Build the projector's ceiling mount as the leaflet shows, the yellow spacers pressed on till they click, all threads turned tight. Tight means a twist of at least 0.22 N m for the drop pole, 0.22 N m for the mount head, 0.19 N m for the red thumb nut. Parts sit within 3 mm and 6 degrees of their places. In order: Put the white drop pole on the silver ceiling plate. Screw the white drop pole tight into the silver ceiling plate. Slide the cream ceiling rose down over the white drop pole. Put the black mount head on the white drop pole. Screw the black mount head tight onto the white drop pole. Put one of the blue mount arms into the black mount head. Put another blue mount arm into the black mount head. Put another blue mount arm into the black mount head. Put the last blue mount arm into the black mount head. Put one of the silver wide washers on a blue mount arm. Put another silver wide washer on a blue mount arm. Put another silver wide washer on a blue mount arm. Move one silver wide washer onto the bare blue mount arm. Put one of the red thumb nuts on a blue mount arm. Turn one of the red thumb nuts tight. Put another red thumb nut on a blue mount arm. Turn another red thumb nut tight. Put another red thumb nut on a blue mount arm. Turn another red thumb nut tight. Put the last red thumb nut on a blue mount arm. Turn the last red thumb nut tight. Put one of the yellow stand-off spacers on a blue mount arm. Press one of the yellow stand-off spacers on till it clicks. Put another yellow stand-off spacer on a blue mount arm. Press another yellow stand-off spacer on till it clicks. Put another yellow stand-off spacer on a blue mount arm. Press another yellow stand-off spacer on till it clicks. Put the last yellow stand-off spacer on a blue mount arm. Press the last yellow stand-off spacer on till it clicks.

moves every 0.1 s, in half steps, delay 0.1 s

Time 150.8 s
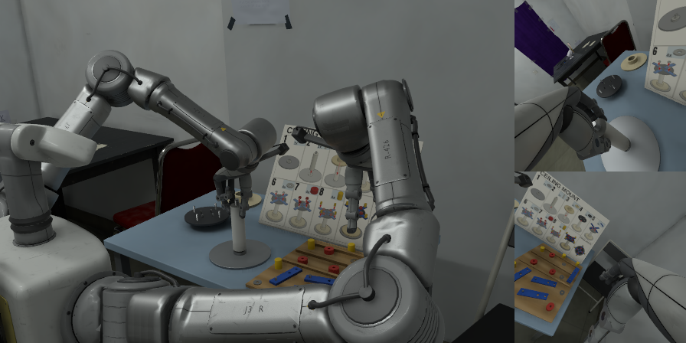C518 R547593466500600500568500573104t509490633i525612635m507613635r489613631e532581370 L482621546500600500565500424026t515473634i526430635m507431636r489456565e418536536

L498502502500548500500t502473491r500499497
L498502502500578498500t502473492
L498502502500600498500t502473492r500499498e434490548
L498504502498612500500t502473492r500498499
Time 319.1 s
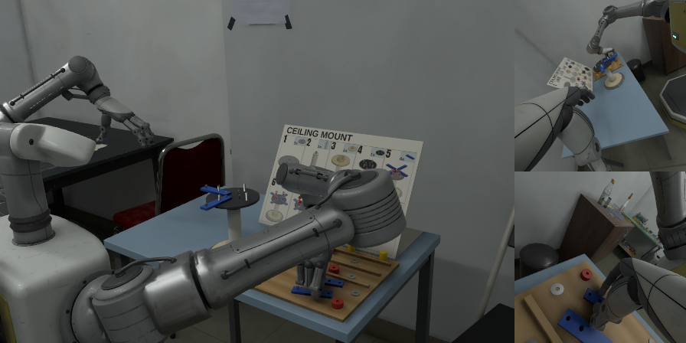C518 R527649493500600500467500406006t517534622i518566623m507547577r489543569e540577436 L398594608500600500407500537104t506535618i525364618m507363618r488362614e314578570

Rt501509497i501493497
Rt501509497i501492497m500501498r500501498
Rt501510497i501491497m500501498r500501498
Rt501511496r500501498
Rt501512496i502490496m500500498r500501498
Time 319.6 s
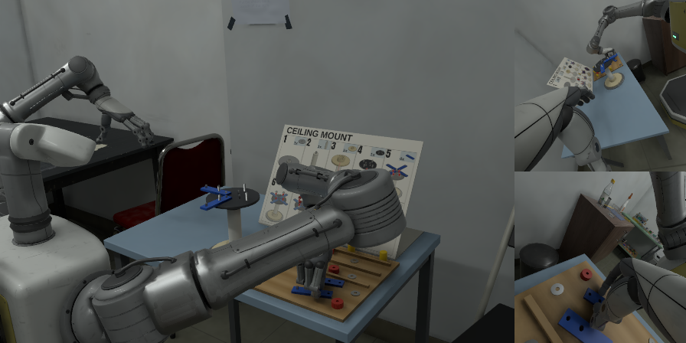C518 R527649493500600500467500406006t517534622i518566623m507548573r489545565e540577436 L398594608500600500407500537104t506535618i525364618m507363618r488362614e315578570

R500498498t501513495i502489495
R498482500500504500500t501514495m500500498r500500499e494484503
R496462504502512500500t501514495i502488495r500500499
R487442513502534498500t501515494i502487494m500501498r500500498
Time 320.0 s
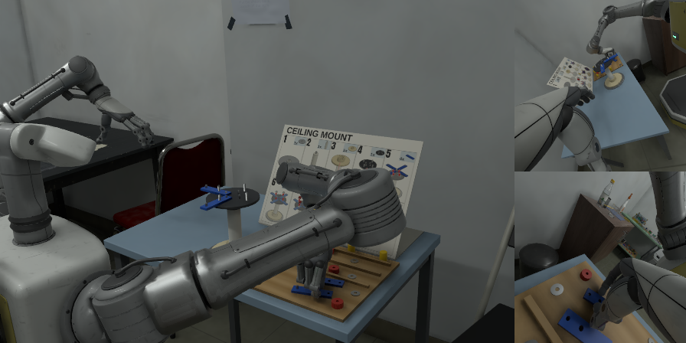C518 R527647493500600500465499406006t517535622i518566624m507548570r489546563e539574436 L398594608500600500407500537104t506535618i525364618m507363618r488362614e315578570

R478434520504558498500t501515494i502486493r500501498
R473428530504580496500t502515494e487462489
R471430534506594497500t502515494i503486493m500500499e486456479
R471432534505600494500t501515494e487458469
